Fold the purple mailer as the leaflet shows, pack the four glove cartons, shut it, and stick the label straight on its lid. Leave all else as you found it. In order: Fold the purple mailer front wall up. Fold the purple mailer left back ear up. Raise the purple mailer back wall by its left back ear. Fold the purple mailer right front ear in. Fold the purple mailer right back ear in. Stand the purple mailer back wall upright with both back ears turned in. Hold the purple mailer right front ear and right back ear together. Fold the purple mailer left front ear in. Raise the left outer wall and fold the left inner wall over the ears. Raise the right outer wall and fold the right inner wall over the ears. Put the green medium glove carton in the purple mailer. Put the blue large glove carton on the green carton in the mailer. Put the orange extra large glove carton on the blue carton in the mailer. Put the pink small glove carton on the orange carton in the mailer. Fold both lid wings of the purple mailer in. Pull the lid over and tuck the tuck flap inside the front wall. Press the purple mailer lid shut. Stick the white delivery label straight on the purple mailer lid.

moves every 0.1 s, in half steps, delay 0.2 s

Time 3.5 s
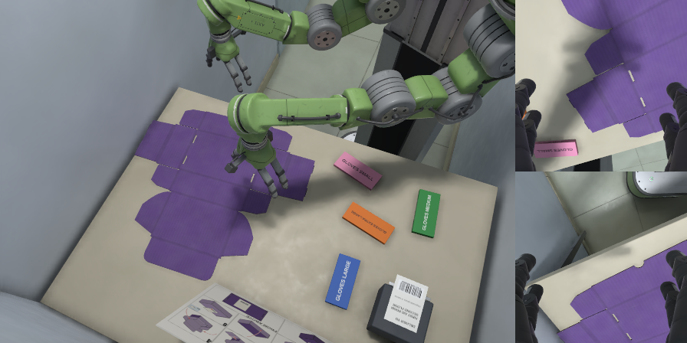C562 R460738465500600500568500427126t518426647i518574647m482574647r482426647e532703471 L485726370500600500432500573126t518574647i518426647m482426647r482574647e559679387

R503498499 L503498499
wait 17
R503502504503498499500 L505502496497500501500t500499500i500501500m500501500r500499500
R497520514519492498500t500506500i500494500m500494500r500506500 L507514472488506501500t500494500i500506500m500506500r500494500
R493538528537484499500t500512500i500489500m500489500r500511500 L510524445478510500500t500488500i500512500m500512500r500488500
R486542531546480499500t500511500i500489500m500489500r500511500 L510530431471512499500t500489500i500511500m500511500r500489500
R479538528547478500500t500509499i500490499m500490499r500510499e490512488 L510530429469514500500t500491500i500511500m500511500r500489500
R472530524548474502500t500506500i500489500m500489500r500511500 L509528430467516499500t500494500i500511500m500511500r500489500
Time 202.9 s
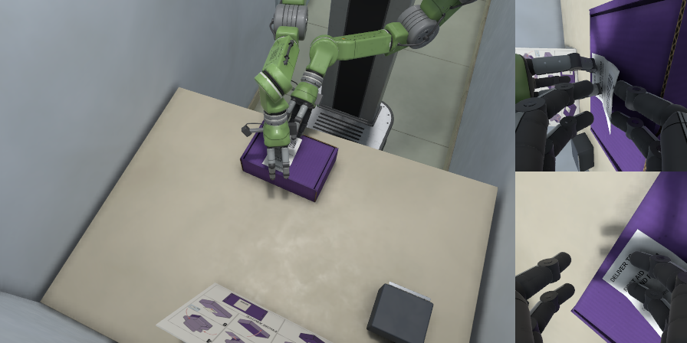C562 R497744383501591458495542591058t519463647i518537646m482537646r482462647e510707482 L506742408459546422522589541024t518522647i518482646m482482646r482521647e604720484

Ri500510502 Lt500499499i500502499m500503499r500499499
L506498512t500496500r500496500
Lr500495500
L504498512m500501500
L505498509t500499500i500501500
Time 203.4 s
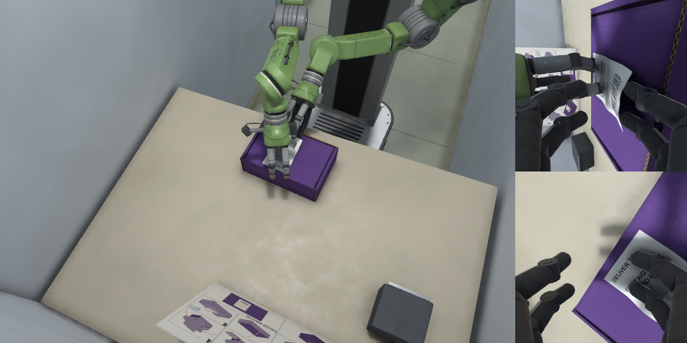C562 R498744383501591459495541591059t519463647i518538646m482538646r482462647e510707482 L506741408459546422521589541035t518529646i518478646m482479646r482528646e604720484

Ri500510502 L504500507i500499500m500498500
R499522503499498498500m500509502 L502500504
L499500503t500497501i500497501m500497501
L499500503t500500501i500500501m500499500r500499500
Ri500511502m500509501 L501500502t500501500
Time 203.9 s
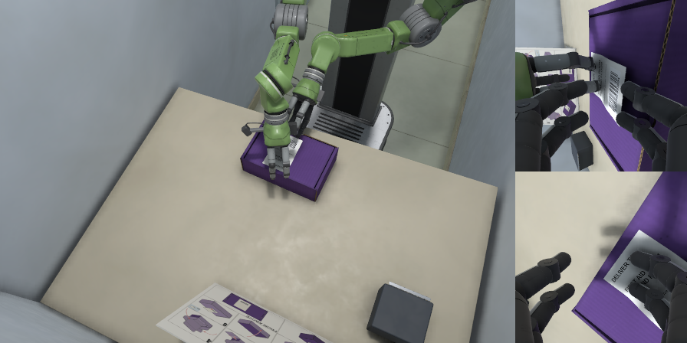C562 R498744383502591458495542591059t519463647i518537647m482538647r482462647e510707482 L508741411459547422522588541033t518527646i518478646m482478646r482525646e606720484

L501500502t500499500i500501500
L501500502i500499500m500499501
Ri500511501
Lt500499500m500499500
Rm500509500 Li500499500
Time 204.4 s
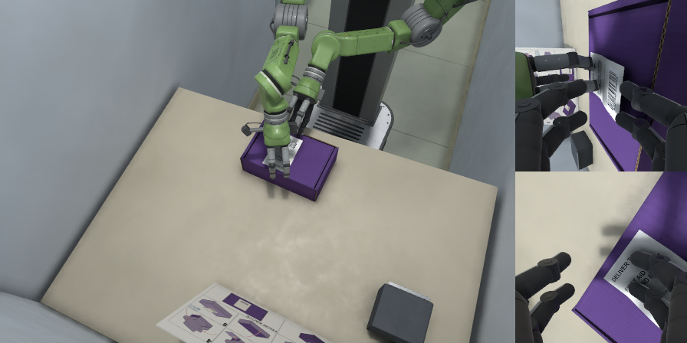C562 R498744383502591458494542591059t519463647i518537647m482538647r482462647e510707482 L508741411459547422522588542032t518525647i518478647m482477646r482524646e606720485

hold
hold
Ri500512501 L498502496
L496502497
hold
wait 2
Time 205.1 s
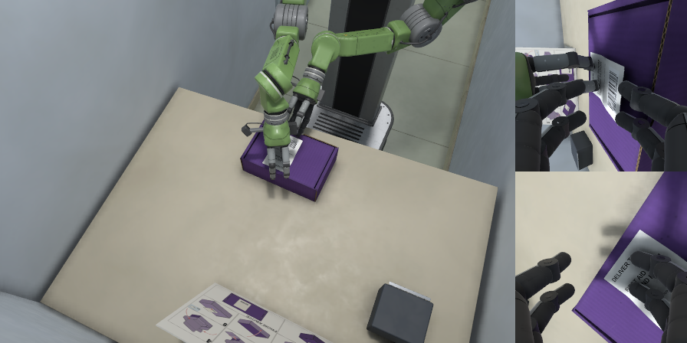C562 R498744383502591458494542591059t519463647i518538647m482538647r482462647e510707482 L508741411459547422522588542032t518524647i518476647m482476646r482524646e606720484

R495522496 L503500505
R492520488 L507498514
R489520488 L510496515
R488520490i500508501 L513496511502500499500
R493520499i500506501m500503501 L522494500507500496500
R499520512i500505501m500501501 L536494486512500494500
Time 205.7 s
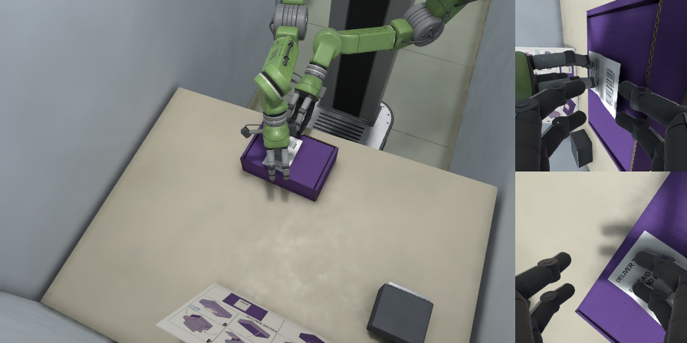C562 R497743381502591459495541591063t519463647i518542646m482543647r482462647e509706480 L509740414459547422522588541032t518524647i518476647m482476646r482524646e608720485

R507520523i500504502m500500501 L545490470516500492500
R514516531i500506501 L550484458520500490500
R518514536i500508501m500504500 L550484445524498485500
R519514537 L546484438527498486500
R519512537i500510501 L541482431525500487500
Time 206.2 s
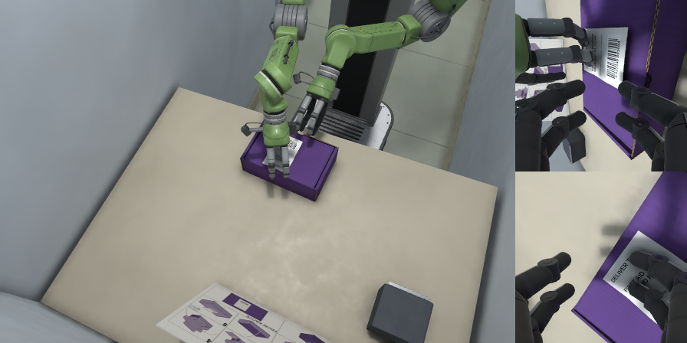C562 R498744384502591458495542591057t519463647i518536647m482537647r482462647e510708483 L519739408462558428527581552032t518524647i518476647m482476646r482524646e611716487

R520512539i500511501m500508501 L538484431523500488500e452484455
R521512541 L534484431521500489500e452486446
R522512543i500512501m500508501 L531484430520500490500e454482438
R522512543i500512500 L531482430518500491500e457484430
R519512542i500512500 L529484435517498489500
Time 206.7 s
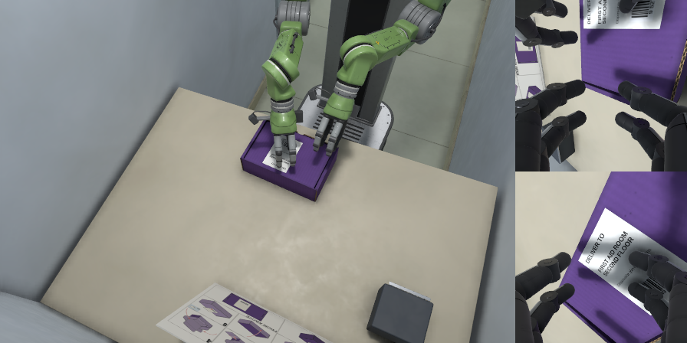C562 R503744393502591458494543590057t519463647i518536647m482537647r482462647e513712492 L531735390470577444536564568032t518524647i518476647m482476646r482524646e600712478

R512510528i500512500 L518490461
R506510512i500512500 L507494487504500498500
L501500502500500500500
L499498503
hold
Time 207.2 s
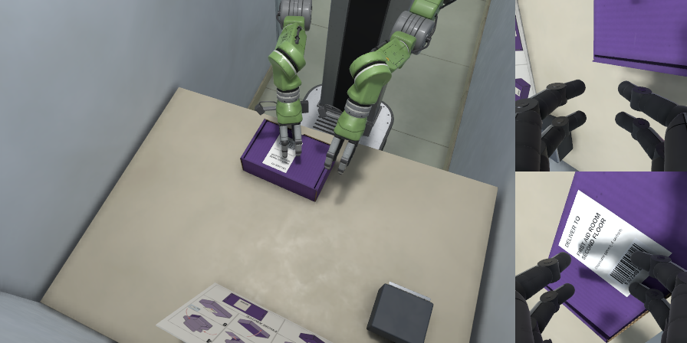C562 R506744400502591458494542590059t519463647i518538646m482538647r482462647e515714498 L536732377475585454540553575032t518524647i518476647m482476646r482524646e593707465

hold
hold
R500510504m500506500
Ri500510501 L500498504
hold
hold
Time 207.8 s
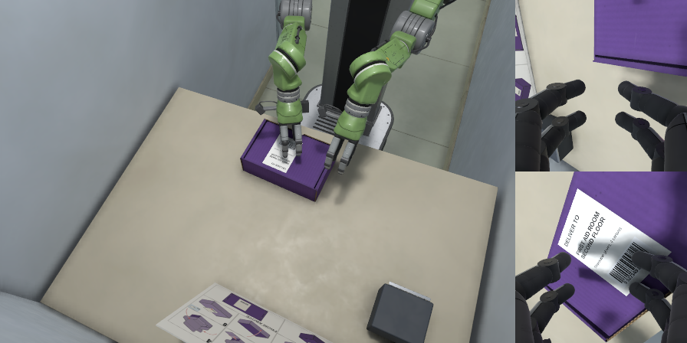C562 R507744400502591458494542590060t519463647i518539646m482539647r482462647e515714498 L536732377475585453539553575032t518524647i518476647m482476646r482524646e593707465

hold
R492484506 L504498498t500506500i500494500m500494500r500506500
R480460508m500505500 L505496493502500499500t500511500i500489500m500488500r500512500
R459444508i500502500m500499500 L510490488504500498500t500512500i500487500m500487500r500513500
R443446512i500493500m500496500 L516486483504500498500t500508500
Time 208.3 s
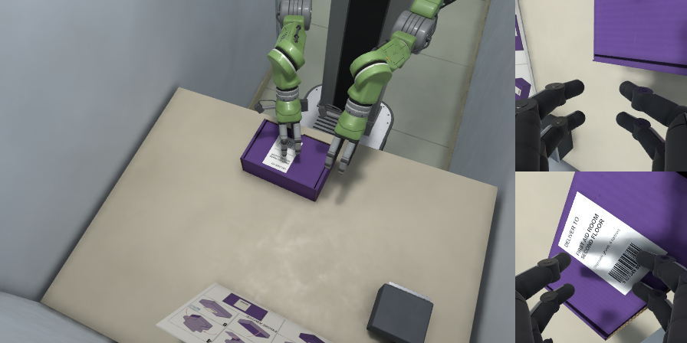C562 R505742401502591458494542591067t519463647i518546647m482543647r482462647e514713498 L537732377475585453539553575038t518528647i518473647m482473646r482527646e593707465

R425450516i500491500m500495500 L521484476504500498500
R413456518 L526482471505500497500
R404458518i500496499 L526482468505500497500
R402460519 L525482467507500496500
R400460520 L526480468507500496500
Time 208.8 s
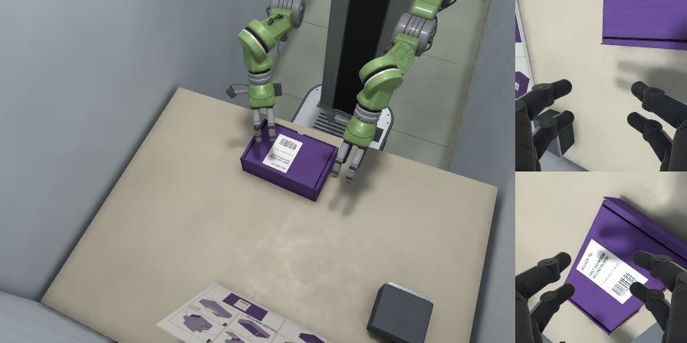C562 R486729404503591458495542591061t519463647i518539647m482539647r482462647e508707496 L542728370477587457541549577059t518538647i518462647m482463646r482537646e592704460

R408462518 L526480471505500497500
R443474512 L516488483
hold
R502498504
hold
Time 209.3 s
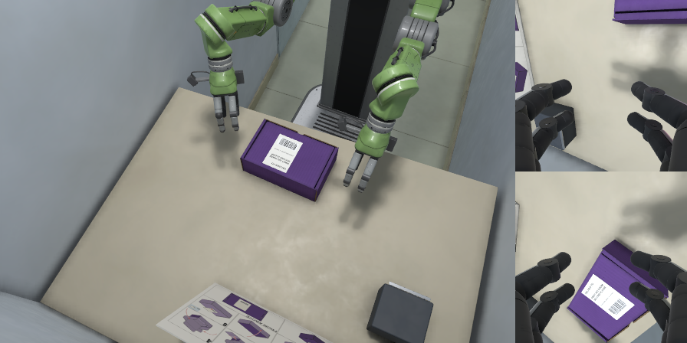C562 R465721408503591458495542591059t519463647i518538646m482539647r482462647e497700493 L547725363479590461542544580059t518538647i518462647m482463646r482537646e591699452

hold
hold
hold
R500500500
R503500501
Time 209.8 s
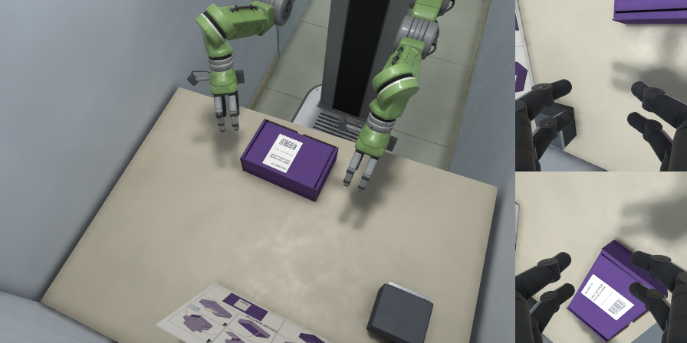C562 R465721408502591458495542591059t519463647i518538646m482539647r482462647e497701493 L547725363479590461542544579059t518538647i518462647m482463646r482537646e591699452

hold
hold
hold
hold
hold
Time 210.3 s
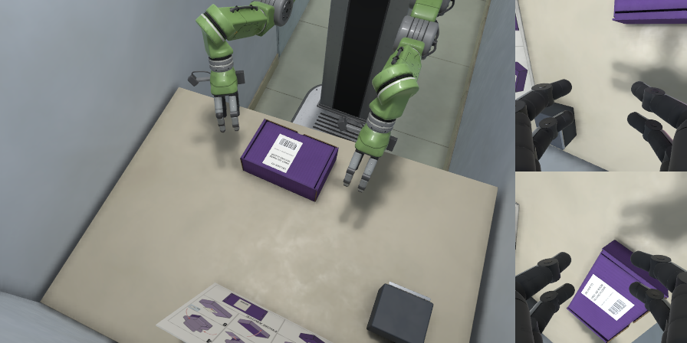C562 R466721408502591458495542591059t519463647i518538646m482539647r482462647e497701493 L547725363479590461542544579059t518538647i518462647m482463646r482537646e591699452

hold
hold
hold
hold
hold
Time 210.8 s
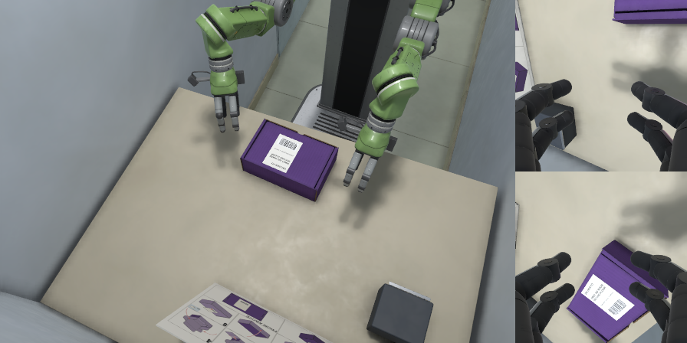C562 R466721408502591458495542591059t519463647i518538646m482539647r482462647e497701493 L547725363479590461542544579059t518538647i518462647m482463646r482537646e591699452

done
